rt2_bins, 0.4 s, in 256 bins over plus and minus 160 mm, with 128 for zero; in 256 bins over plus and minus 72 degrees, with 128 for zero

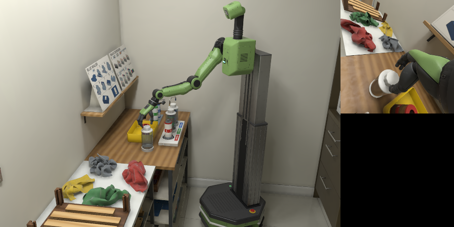R 687 -62 200, 0 0 -100, 98 21 0, 61, tips 15 9 124, 24 87 126, 6 84 125, -10 41 66. Base. Camera 1221 2078 1141, -29 -88 -37, -95 32 -1

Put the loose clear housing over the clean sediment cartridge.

0 128 128 111 128 128 127 123 128 132 128 128 125 128 129 122 128 128 128 128 128 128 128
